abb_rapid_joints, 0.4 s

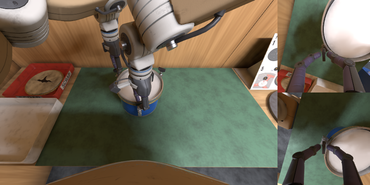R joints 144 -16 -127 101 -28 40 -171, 310 -3 181, -1 0 -100, 91 41 -1, 16, tips 0 -16 146, 0 16 147. L joints 115 -13 -128 42 -78 47 171, 493 103 180, 0 1 -100, -88 -47 0, 15, tips 0 16 146, 0 -15 146. Torso joints 467. Base. Head 0 53. Camera 98 1 527, 59 0 -80, 0 -100 0
T_ROB_R: MoveAbsJ [144.1,-15.7,-126.6,101.3,-28.0,40.2,-171.0], vmax, fine, tool0;
T_ROB_R: g_MoveTo 15.6;
T_ROB_R: Set_thumb [0.0,-16.0,145.6];
T_ROB_R: Set_index [0.0,16.1,146.6];
T_ROB_L: MoveAbsJ [114.9,-13.2,-128.3,42.1,-78.0,46.6,170.6], vmax, fine, tool0;
T_ROB_L: g_MoveTo 14.8;
T_ROB_L: Set_thumb [0.0,16.1,145.7];
T_ROB_L: Set_index [0.0,-15.2,146.2];
Set_torso [466.9];
Set_base [0.0,0.0,0.0];
Set_head [0.1,53.3];

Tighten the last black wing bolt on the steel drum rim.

T_ROB_R: MoveAbsJ [141.6,-14.4,-123.4,101.2,-33.9,38.7,-164.1], vmax, fine, tool0;
T_ROB_R: g_MoveTo 0.0;
T_ROB_R: Set_thumb [0.0,-9.1,145.6];
T_ROB_R: Set_index [0.0,7.6,146.6];
T_ROB_L: MoveAbsJ [115.8,-12.2,-128.7,45.2,-75.6,46.8,164.2], vmax, fine, tool0;
T_ROB_L: g_MoveTo 0.0;
T_ROB_L: Set_thumb [0.0,9.2,145.7];
T_ROB_L: Set_index [0.0,-8.4,146.3];
Set_base [0.2,0.0,0.0];
Set_head [0.3,53.3];
